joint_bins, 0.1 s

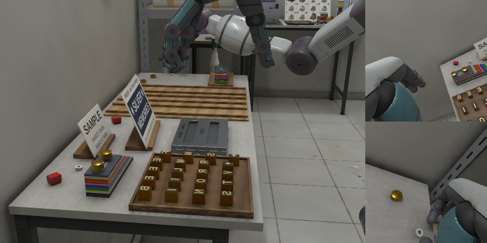R joints 61 36 3 71 25 -72 6, 848 -635 24, 2 0 -100, 94 -35 2, 14, tips 24 34 133, 26 83 135, 8 54 93. L joints 61 95 -24 127 72 -70 50, 580 468 291, 0 0 -100, -98 -20 0, 119, tips 22 14 152, 30 -130 154, 6 -130 154. Torso joints 441. Base. Camera 545 1114 415, 14 -93 -34, -99 -15 0

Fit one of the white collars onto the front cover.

128 128 128 128 128 128 128 32 128 128 128 128 128 128 128 128 128 128 128 128 128 128 128 128 255 128 128 128 128 128 128 128 128 128 128 128 128 128
